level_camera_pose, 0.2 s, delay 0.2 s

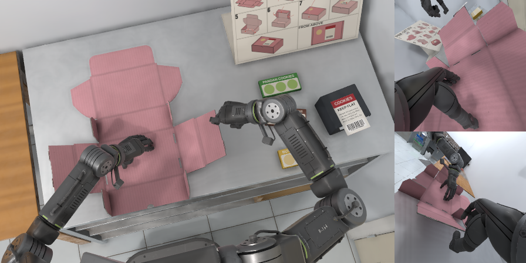R 77 1274 407, -21 98 3, -97 -21 12, 18, tips 14 18 90, 14 61 92, 5 37 62, -8 33 56, -18 33 50. L -180 1389 342, 2 100 3, -79 3 -61, 81, tips 13 11 102, 18 -89 104, 3 -90 105, -10 -90 102, -24 -88 86. Base. Camera 1402, 0 96 29, 100 0 0
R519818352479598503403479512018t500500500i500500500m500500500r500500500l500500500 L455847336502600503421503439081t500500500i500500500m500500500r500500500l500500500 B500500500

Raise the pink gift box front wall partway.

R519819352479598503403479512071t501474514i503526513m499542542r497537548l497522540 L455851335500600500421500439081t501495501m498498501r500501500
